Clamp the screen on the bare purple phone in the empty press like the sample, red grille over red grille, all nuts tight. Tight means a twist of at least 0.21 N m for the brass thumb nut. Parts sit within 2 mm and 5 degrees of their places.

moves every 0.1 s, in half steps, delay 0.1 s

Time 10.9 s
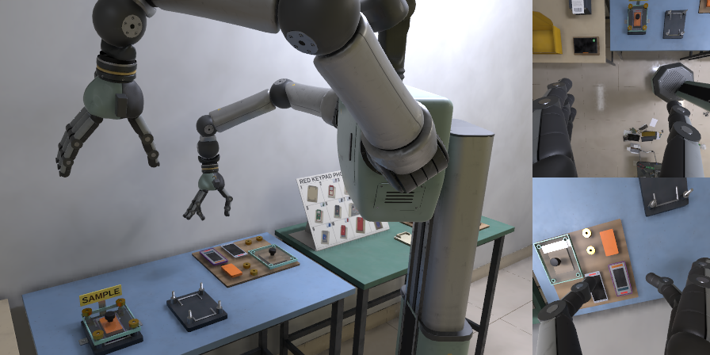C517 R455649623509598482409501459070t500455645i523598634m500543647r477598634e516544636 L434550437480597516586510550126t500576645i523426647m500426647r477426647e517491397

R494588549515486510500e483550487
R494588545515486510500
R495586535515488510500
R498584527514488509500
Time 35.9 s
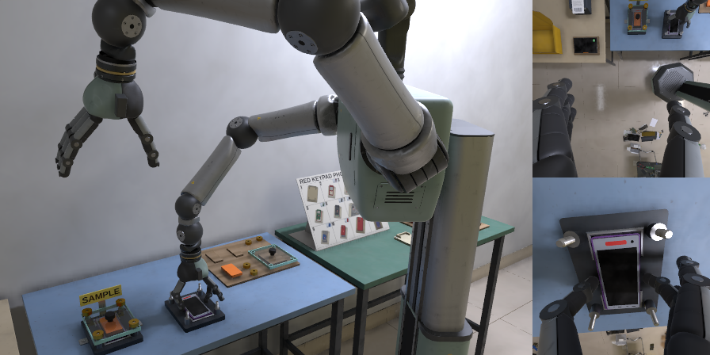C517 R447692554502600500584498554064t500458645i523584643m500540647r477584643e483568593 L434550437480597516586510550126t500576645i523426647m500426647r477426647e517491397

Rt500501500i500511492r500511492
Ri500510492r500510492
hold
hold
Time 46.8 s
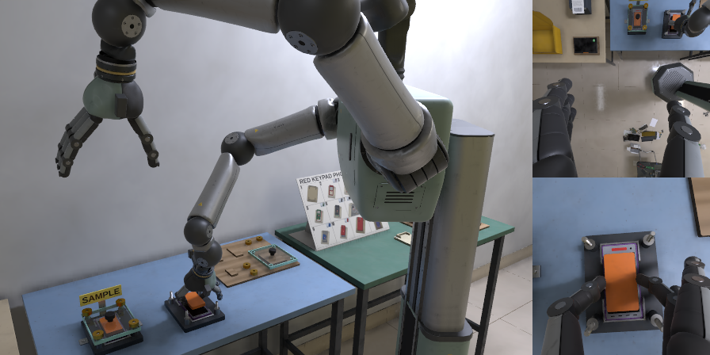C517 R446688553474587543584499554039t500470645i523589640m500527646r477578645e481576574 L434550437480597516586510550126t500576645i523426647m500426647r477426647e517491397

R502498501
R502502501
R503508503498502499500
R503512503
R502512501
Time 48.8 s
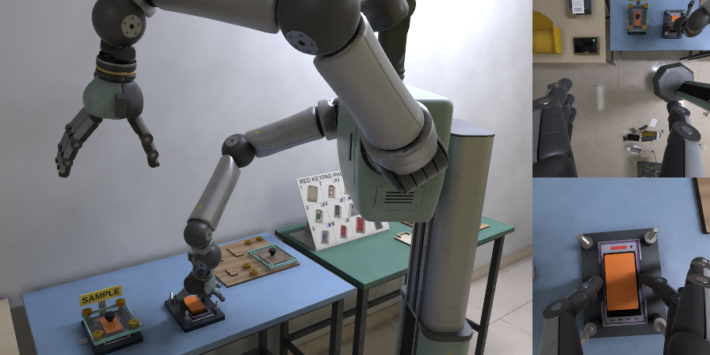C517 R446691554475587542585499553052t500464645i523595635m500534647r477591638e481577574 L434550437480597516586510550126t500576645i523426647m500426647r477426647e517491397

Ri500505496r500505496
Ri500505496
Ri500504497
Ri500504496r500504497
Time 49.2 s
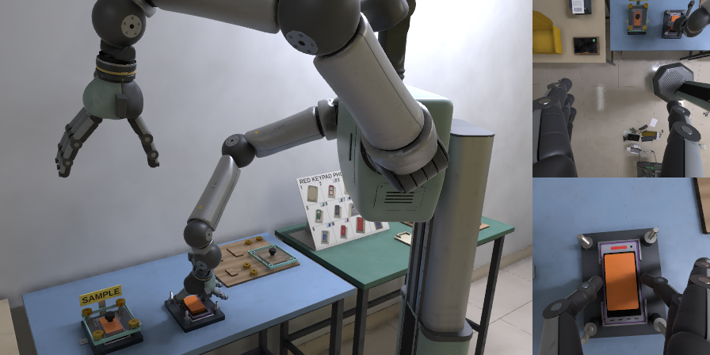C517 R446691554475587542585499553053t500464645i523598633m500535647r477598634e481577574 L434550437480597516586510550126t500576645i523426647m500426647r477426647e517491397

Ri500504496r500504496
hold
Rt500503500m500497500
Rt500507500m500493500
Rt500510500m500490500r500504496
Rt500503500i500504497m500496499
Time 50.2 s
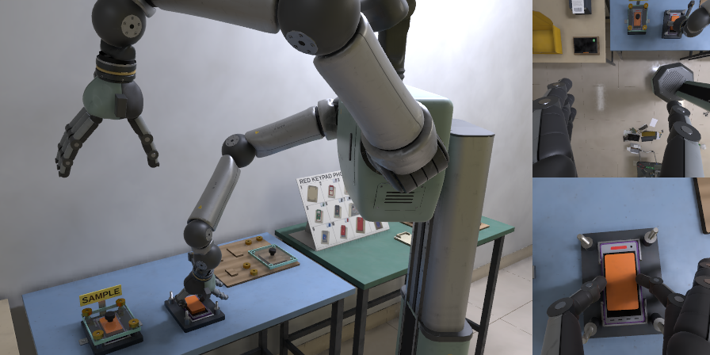C517 R446691554475587542585499553040t500470645i523599632m500528646r477597634e481577574 L434550437480597516586510550126t500576645i523426647m500426647r477426647e517491397

Ri500494505r500498501
hold
Ri500499501r500495503
Rr500494504
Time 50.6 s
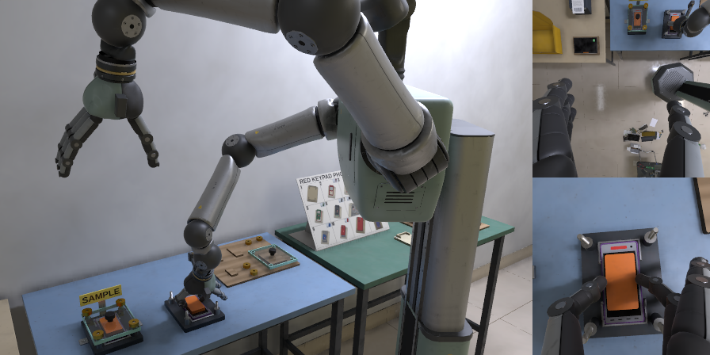C517 R446691553475587542585499553039t500471645i523593637m500527646r477594636e481577574 L434550437480597516586510550126t500576645i523426647m500426647r477426647e517491397

R504498501
Rr500496503
R504498501500498500500
hold
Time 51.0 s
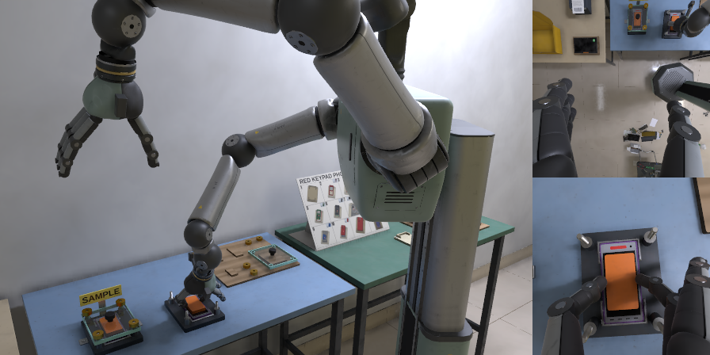C517 R447691553475587542585499553039t500471645i523593637m500527646r477588640e481577574 L434550437480597516586510550126t500576645i523426647m500426647r477426647e517491397

hold
Rt500502500m500497500
Rt500499500m500499500r500501500
Rm500501500
Rt500499500
R502500501t500499500m500501500r500500499
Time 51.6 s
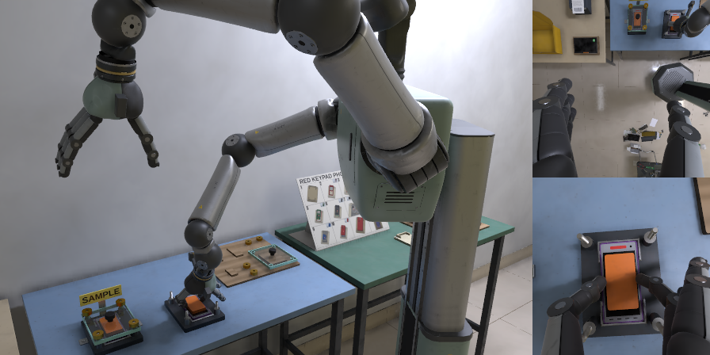C517 R447691554474587542584499554041t500470645i523593637m500528647r477588640e481577574 L434550437480597516586510550126t500576645i523426647m500426647r477426647e517491397

Rt500498500m500501500r500499500
Rt500495500m500505500r500501499
R502498501t500495500i500505496m500506500r500508494
Rr500511492
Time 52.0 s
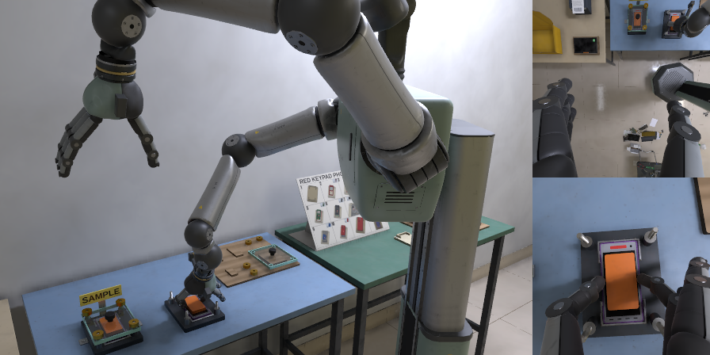C517 R447691553474587542584499554046t500467645i523593637m500531647r477588640e481577574 L434550437480597516586510550126t500576645i523426647m500426647r477426647e517491397

Rt500497500i500508494r500512491
Ri500507494
Ri500504496r500505496
Ri500503497
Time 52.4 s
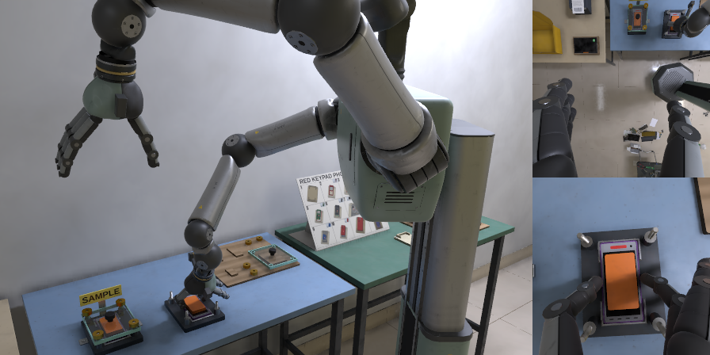C517 R447691553474587542584499554053t500464645i523600631m500535647r477600631e481577574 L434550437480597516586510550126t500576645i523426647m500426647r477426647e517491397

Rr500502498
hold
Ri500501499
hold
R502490501
R502474501
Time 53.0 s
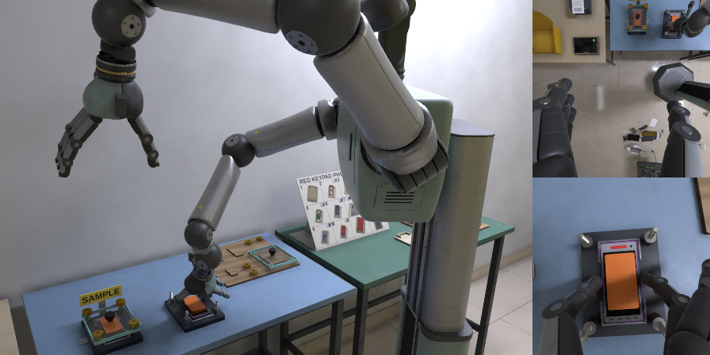C517 R447691553474587542584499554054t500464645i523602629m500535647r477602629e481577574 L434550437480597516586510550126t500576645i523426647m500426647r477426647e517491397

R502456501
R503440503498498499500
R518438520500492500500t500503500m500497500
R542450548500488500500t500505500m500495500
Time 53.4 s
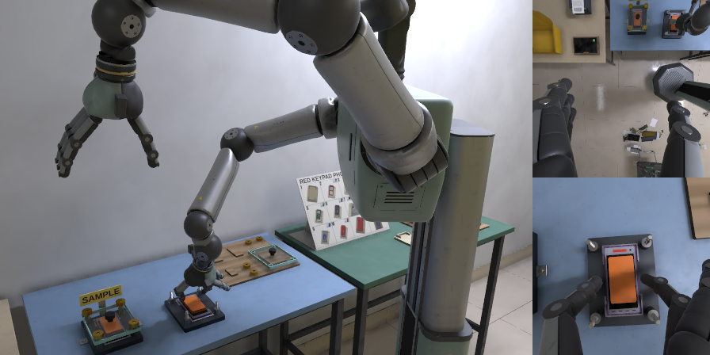C517 R447683553474587541584499555054t500464645i523602629m500535647r477602629e480572577 L434550437480597516586509550126t500576645i523426647m500426647r477426647e517491397

R560468572500486500500e514466580
R569484582500486500500t500505500m500495500
R574494586502488501500t500505500m500495500
R574498586504492501500t500501500m500499500
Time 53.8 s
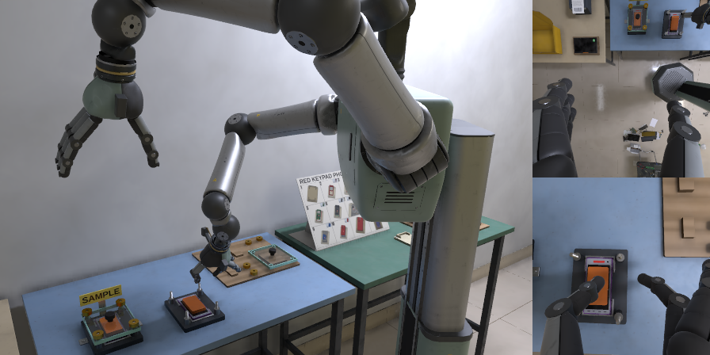C517 R458675566470587539578499563045t500468645i523602629m500530647r477602629e483565594 L434550437480597516586509550126t500576645i523426647m500426647r477426647e517491397

R573496584505496504500t500504500i500498502m500494499r500498502
R574496582507498505500t500501500i500501500m500499500r500501500
R575498584508500507500i500500501m500498500
R573498584508500507500t500505499i500496503m500494499r500496503
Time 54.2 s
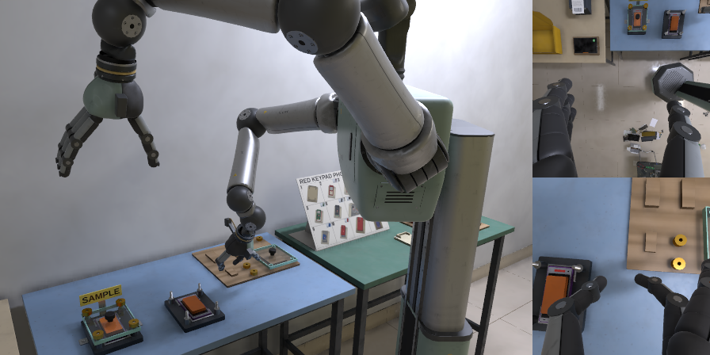C517 R473674585466585540575499566037t500471645i523602629m500526646r477602630e491564610 L434550437480597516586509550126t500576645i523426647m500426647r477426647e517491397

R575496584508500507500t500501500i500499500m500498500r500499500
R574496582508500507500i500501499m500501500r500502498e578512575
R567498573508502507500r500504496e593516582
R549498557507502505500e573500560
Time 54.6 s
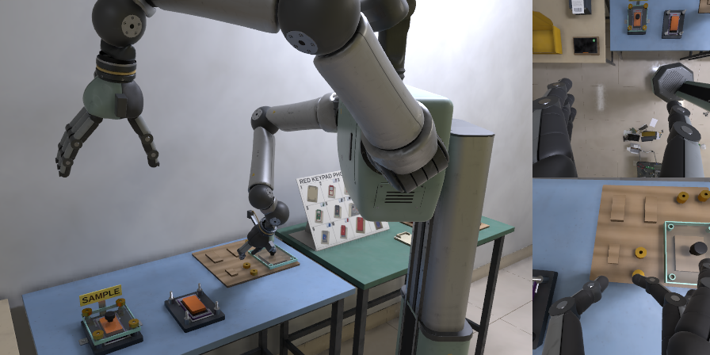C517 R488674603461581545575500566033t500473645i523601630m500524646r477598633e504565625 L434550437480597516586509550126t500576645i523426647m500426647r477426647e517491397

R537498542505500504500r500504496e544476541
R532498534503498503500r500504496e539462532
R524496526503500503500r500504496e555468540
R514496514e546484526
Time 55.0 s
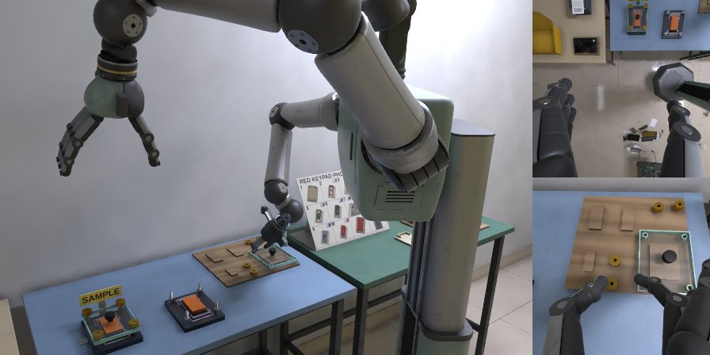C517 R497674614459577548575500566036t500472645i523602629m500526646r477598633e517561636 L434550437480597516586510550126t500576645i523426647m500426647r477426647e517491397

hold
hold
hold
Rr500504496
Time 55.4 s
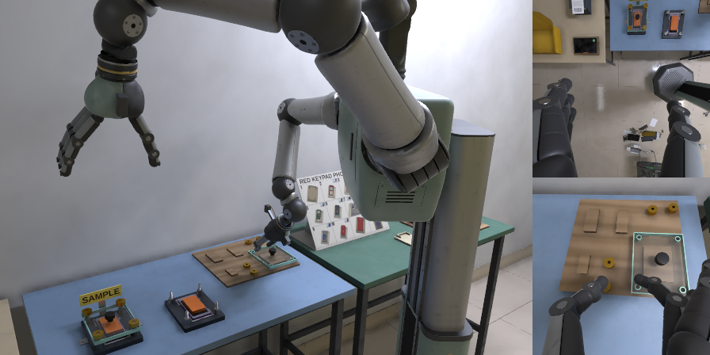C517 R499674615458577549576500565036t500472645i523602629m500526646r477598633e523559639 L434550437480597516586510550126t500576645i523426647m500426647r477426647e517491397

hold
hold
R506504500498502499500
R511512500495506496500e521512508
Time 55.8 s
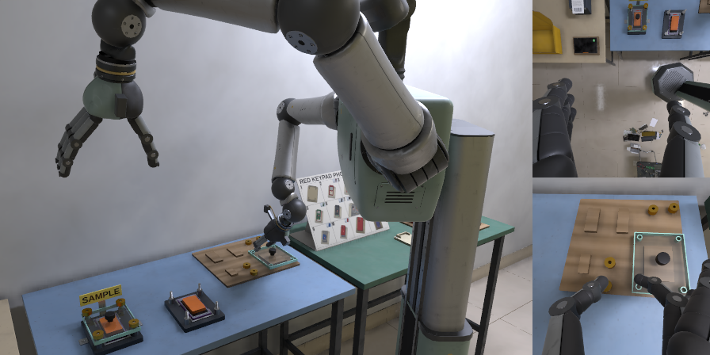C517 R499674615458577548576500565036t500472645i523602629m500526646r477597634e522559639 L434550437480597516586510550126t500576645i523426647m500426647r477426647e517491397

R515520501491510495500r500504496e535514514
R517524506490514494500e541516516
R519526512488516493500e547514518
R521524523488518493500e555508519
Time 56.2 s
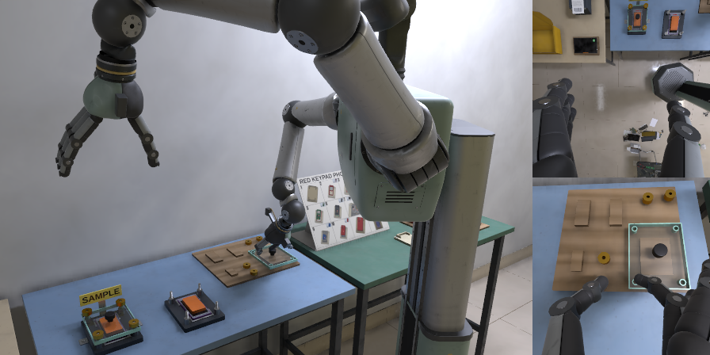C517 R501678616464581547580500560036t500472645i523602629m500526646r477597634e528562642 L434550437480597516586510550126t500576645i523426647m500426647r477426647e517491397

R521520534488518493500r500504497e560502517
R518514543490518494500e557496518
R517506551491516495500e556488517
R515498557495514496500r500504496e552484516
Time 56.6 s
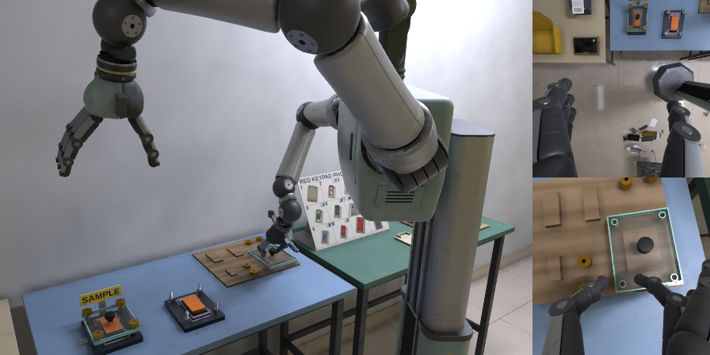C517 R505683623475586544588501548036t500472645i523602629m500526646r477598633e541563646 L434550437480597516586510550126t500576645i523426647m500426647r477426647e517491397

R512494558497512497500e543484510
R509492550498510499500r500504497
R505490538498508499500
R504492523500504500500
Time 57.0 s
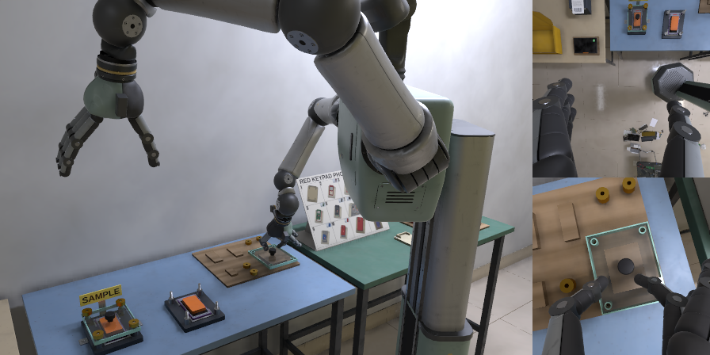C517 R508682635481588543592500540036t500472645i523602629m500526646r477599632e551559648 L434550437480597516586510550126t500576645i523426647m500426647r477426647e517491397

Rr500501499
R502498501
hold
hold
hold
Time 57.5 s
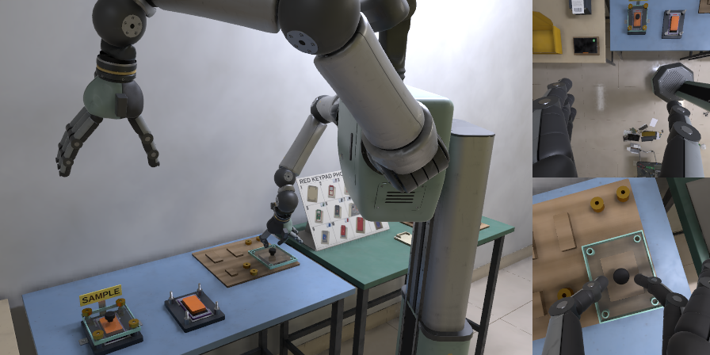C517 R508682638482588543592500538036t500472645i523602629m500526646r477602629e552557649 L434550437480597516586510550126t500576645i523426647m500426647r477426647e516491398

hold
R503498497
hold
R503498497
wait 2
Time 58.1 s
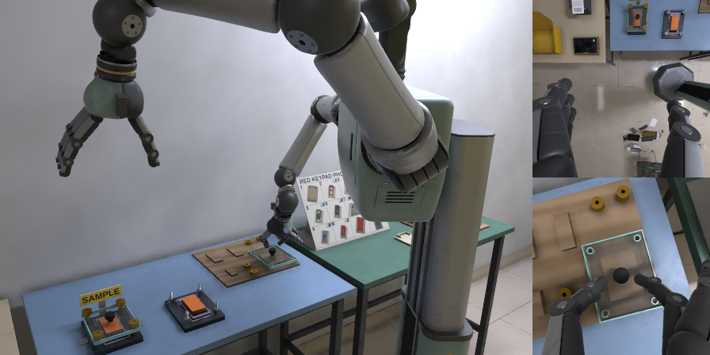C517 R508682638482588543592500538036t500472645i523602629m500526646r477602629e552558649 L434550437480597516586510550126t500576645i523426647m500426647r477426647e517491397

R499514504
R496528509500502500500
R497532507
R499526502
R502514501
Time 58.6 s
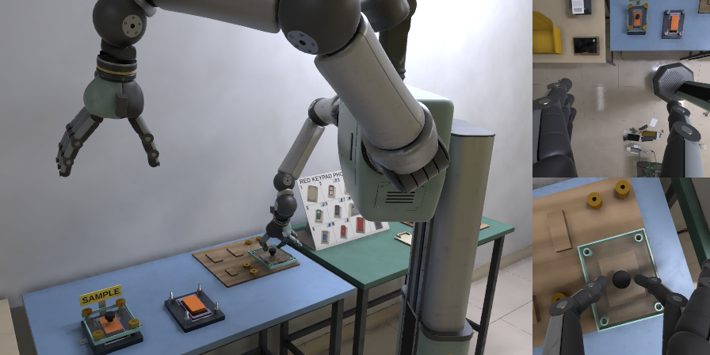C517 R507686639483588544593500538036t500472645i523602629m500526646r477602629e550560648 L434550437480597516586510550126t500576645i523426647m500426647r477426647e517491397

hold
hold
Rt500501500m500499500
R503498499t500505500m500495500
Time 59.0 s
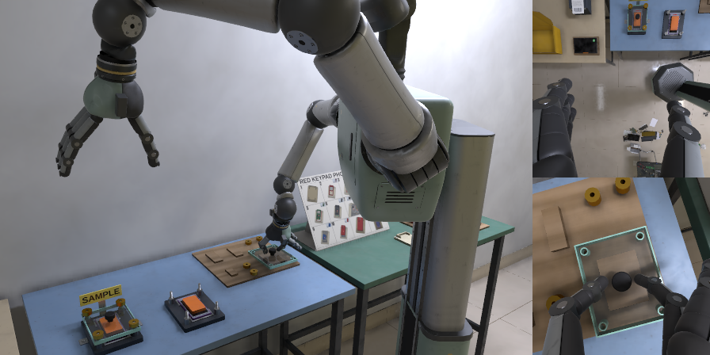C517 R507689639483588544593500537036t500472645i523602629m500526646r477602629e549561648 L434550437480597516586510550126t500576645i523426647m500426647r477426647e517491397

Rt500508500m500492500
Rt500511500m500489500
Rt500502499m500497499
Rt500506498i500496503m500490497r500496503
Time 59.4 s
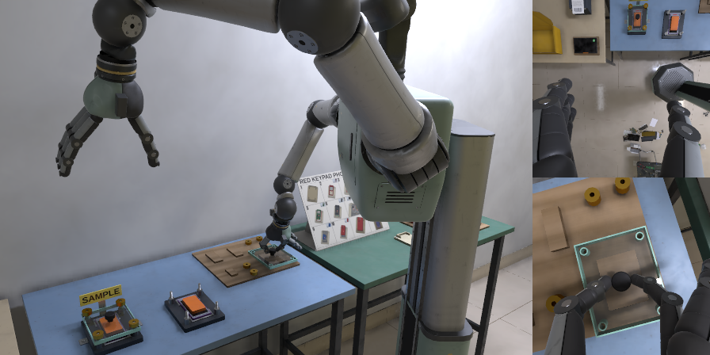C517 R507689639483588543593500538023t500479645i523602629m500520647r477602629e549561648 L434550437480597516586510550126t500576645i523426647m500426647r477426647e517491397

Rt500511495i500494505m500482492r500494505
Rt500514495i500494505m500479491r500494505
Rt500515495i500494505m500479491r500494505
Ri500494505r500494505
Ri500493505r500493505
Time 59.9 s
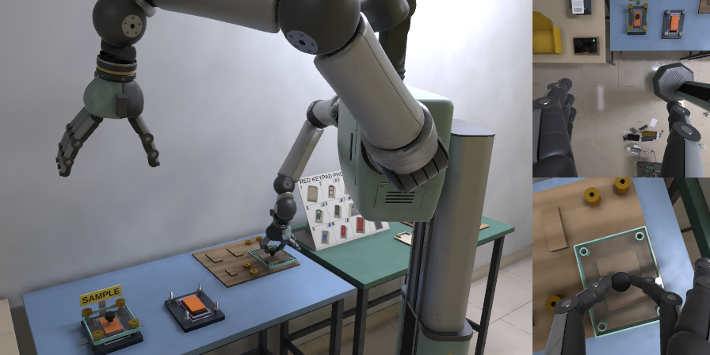C517 R507689639483588543593500538021t500479644i523596634m500518646r477596635e549561648 L434550437480597516586510550126t500576645i523426647m500426647r477426647e517491397

Ri500493504r500493504
Ri500493504r500495503
R503494499i500493504r500494503
R503482499i500493504r500493504
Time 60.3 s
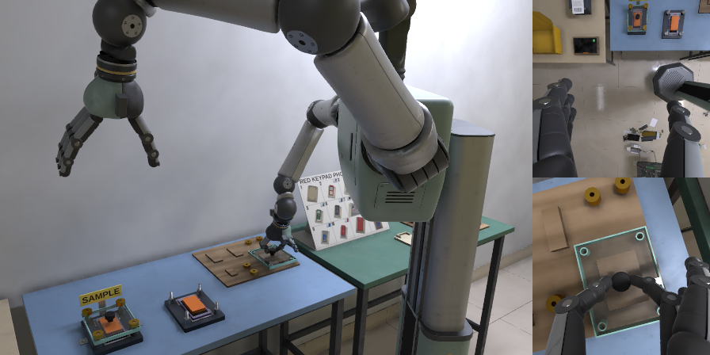C517 R507689639483588543593500538021t500480644i523588640m500518646r477588640e549561648 L434550437480597516586510550126t500576645i523426647m500426647r477426647e517491397

R501464498i500493504
R500444496r500494503
R494434487
R473448458
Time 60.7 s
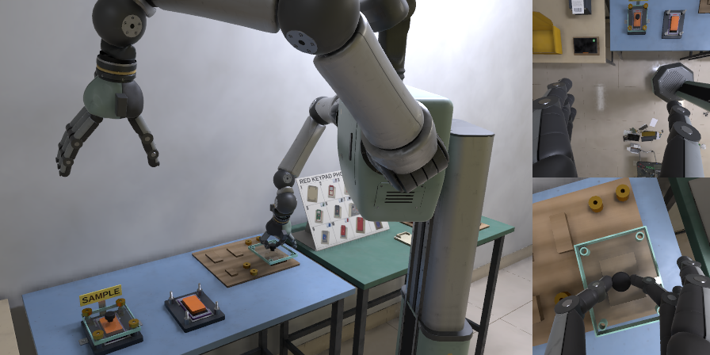C517 R507682639483588543593500538021t500480644i523581644m500518646r477581644e552558649 L434550438480597516586510550126t500576645i523426647m500426647r477426647e517491397

R451468428i500499500r500498501
R437482412
R433488406
R435490407i500499500r500499500
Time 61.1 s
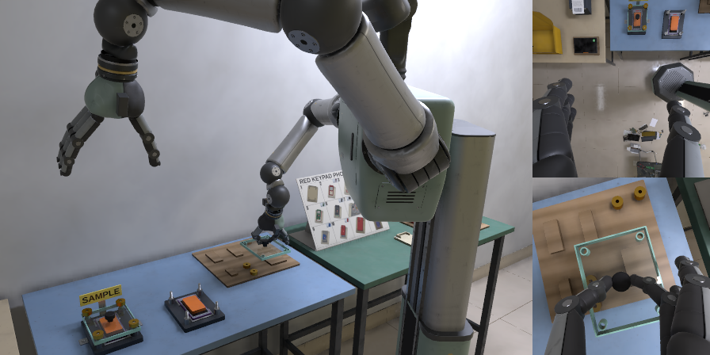C517 R498674627482588543593500538021t500480644i523579645m500518646r477579645e543562646 L434550437480597516586510550126t500576645i523426647m500426647r477426647e516491398

R439490408
R441490407500502500500e382528429
R439490406e367494417
R435488411e369472407
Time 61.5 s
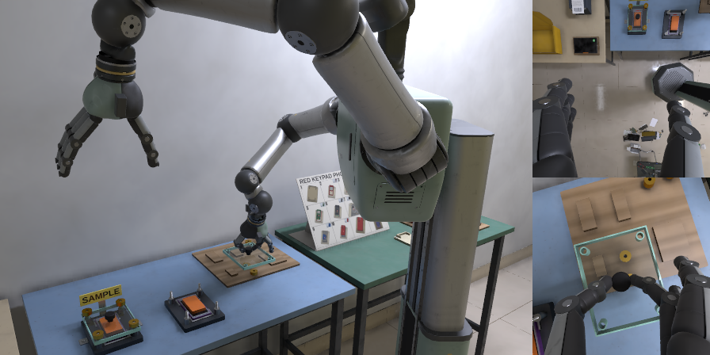C517 R484673606483589543593500537021t500480644i523578645m500518646r477577645e519572634 L434550437480597516586510550126t500576645i523426647m500426647r477426647e517491397

R437488412502500501500e383468402
R439490413e403470401
R441490409e412466394
R441490409e422460389
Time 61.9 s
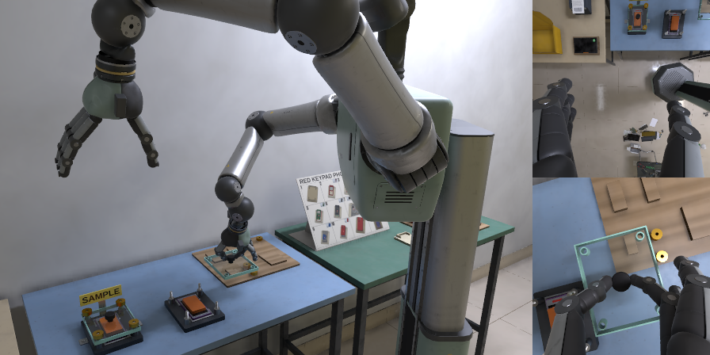C517 R470671587483588544593500537021t500480644i523578645m500518646r477578645e494566614 L433550437480597516586510550126t500576645i523426647m500426647r477426647e517491397

R440488411e435456385
R438488410e447460386
R439492413500502500500e461472389
R446502422e476496405
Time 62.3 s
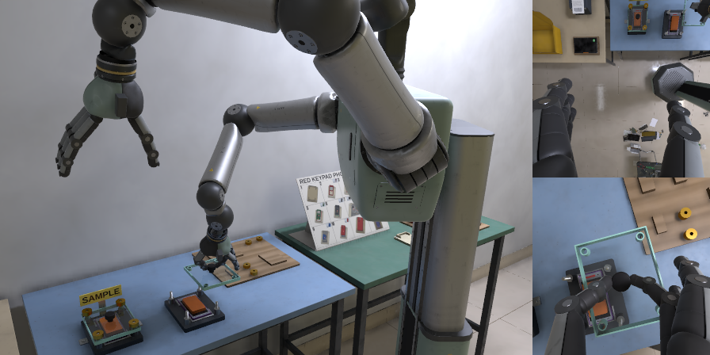C517 R457669568483588544593500537021t500480644i523578645m500518646r477578645e480557589 L434550437480597516586510550126t500576645i523426647m500426647r477426647e517491397

R455516433499500502500e488520420
R473534458e497530447
R489538483e501534468
R501526498e502522488
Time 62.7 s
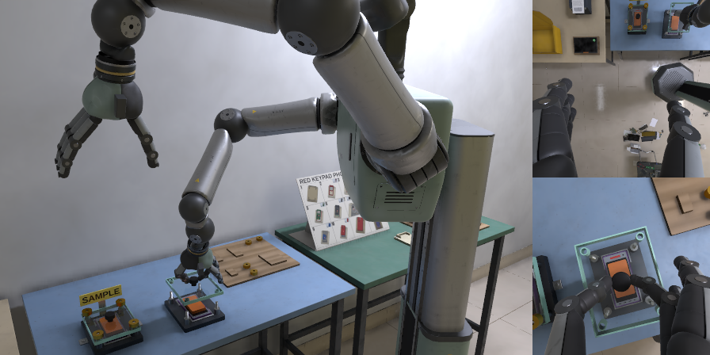C517 R447673553483588544593500536021t500480644i523578645m500518646r477578645e477559572 L434550437480597516586509550126t500576645i523426647m500426647r477426647e517491397

Re501506498
R504498501
hold
hold
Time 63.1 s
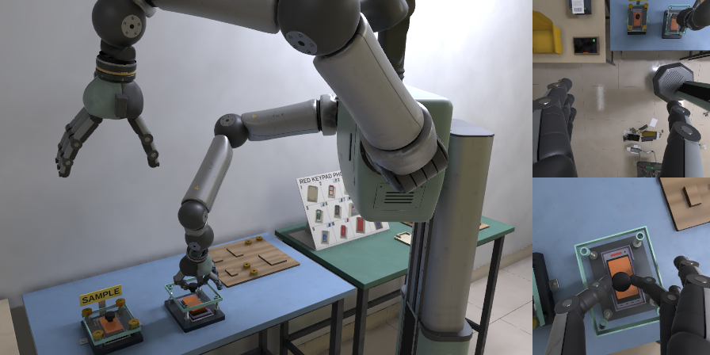C517 R446676553483588544593500536021t500480644i523578645m500518646r477578645e477562571 L434550437480597516586510550126t500576645i523426647m500426647r477426647e517491397

hold
R503498503
R502498505
hold
hold
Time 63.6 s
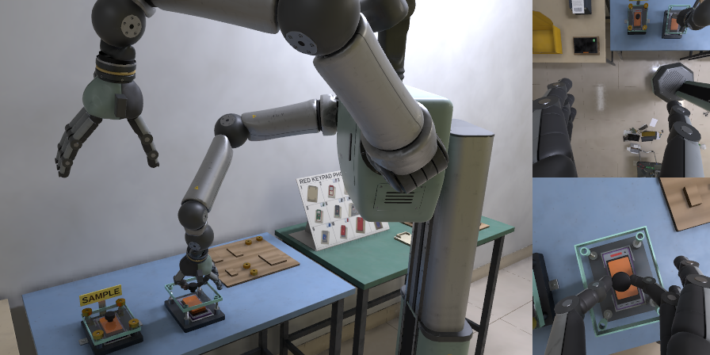C517 R446677553483588544593500536021t500480644i523578645m500518646r477578645e477562571 L434550437480597516586509550126t500576645i523426647m500426647r477426647e517491397

hold
R504506501498500499500
R504516501497498497500
R503520503
R501520503
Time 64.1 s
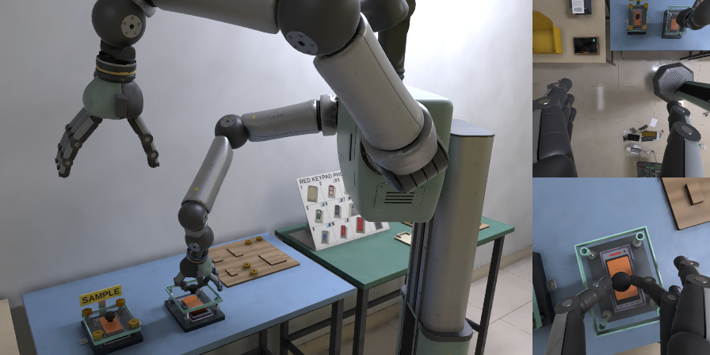C517 R447679553483589543593500537021t500480644i523578645m500518646r477578645e477563571 L434550437480597516586510550126t500576645i523426647m500426647r477426647e517491397

R502524501
R504524501
R502514501
R502502501499500502500
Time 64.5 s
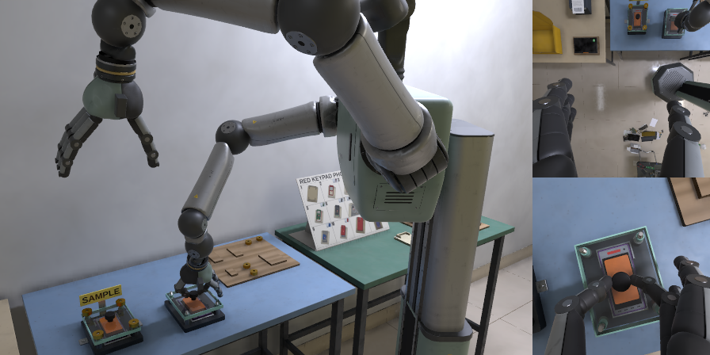C517 R447684554484589543593499537021t500480644i523578645m500518646r477578645e478567570 L434550437480597516586510550126t500576645i523426647m500426647r477426647e517491397

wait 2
R502500501t500511496m500485495
Rt500504499m500495499
Rt500499500m500501500
hold
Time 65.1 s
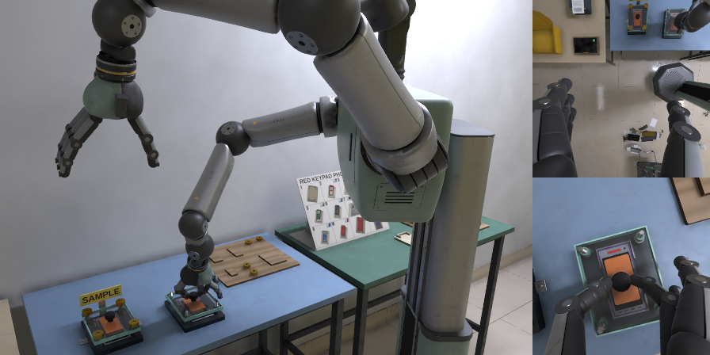C517 R447685553483589543593500537022t500479645i523578645m500519646r477578645e478568570 L434550437480597516586510550126t500576645i523426647m500426647r477426647e517491397

Rt500499500
Rt500499500m500500499
Rt500497500m500502500
Rt500494500i500508496m500505500r500508496
Rt500494500i500514493m500506501r500514492
Rt500496500i500514492m500504501r500514492
Ri500516490r500513491
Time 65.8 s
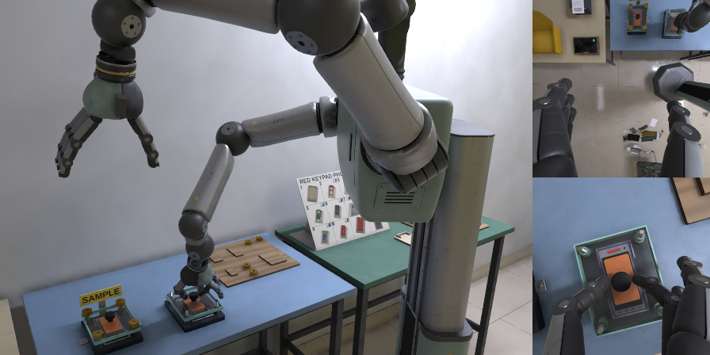C517 R447685553483589542593500537033t500474645i523584642m500524646r477583642e478568570 L434550437480597516586509550126t500576645i523426647m500426647r477426647e517491397

Ri500512491r500510493
Ri500509493r500508495
Rr500505497
Ri500504496r500505496
